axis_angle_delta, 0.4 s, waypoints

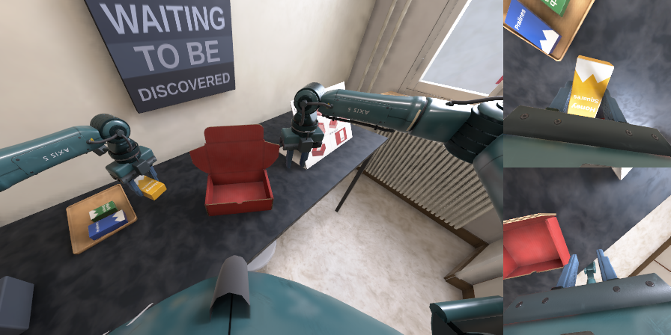R 513 -185 160, 1 -1 -100, 3 -100 1, 35. L 506 301 105, 0 0 -100, 87 -50 0, 51. Base. Camera 113 -7 517, 74 -6 -67, -9 -100 0

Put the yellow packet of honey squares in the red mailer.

right position: 0.0 0.0 0.0
left position: -1.0 -11.6 0.8; rotation: 0.00 0.00 -1.00 37.0; gripper: 4.1
base: 0.0 0.0 0.0
